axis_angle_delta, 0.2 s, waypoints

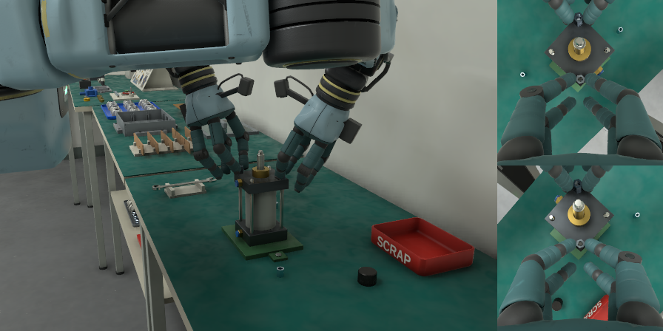R 447 -69 123, -29 31 -90, 74 68 -1, 9, tips 19 -12 131, 19 13 131, -19 13 131, -19 -13 131. L 369 13 124, 25 -28 -93, -73 -68 0, 10, tips 18 13 131, 19 -13 131, -19 -13 131, -19 13 131. Base. Camera 120 -714 359, 35 89 -29, 93 -36 -1

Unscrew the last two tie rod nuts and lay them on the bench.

right position: 0.2 0.3 -0.1; rotation: -0.01 -0.04 1.00 11.0; gripper: 0.0; thumb: 0.0 0.6 -0.3; index: 0.0 -0.9 -0.4; middle: 0.0 -0.9 -0.4; ring: 0.0 0.9 -0.4
left position: -0.3 -0.3 -0.1; rotation: 0.00 0.00 1.00 11.0; gripper: 0.0; thumb: 0.0 -0.7 -0.3; index: 0.0 1.2 -0.5; middle: 0.0 1.1 -0.4; ring: 0.0 -1.2 -0.5
base: 0.0 0.0 0.0
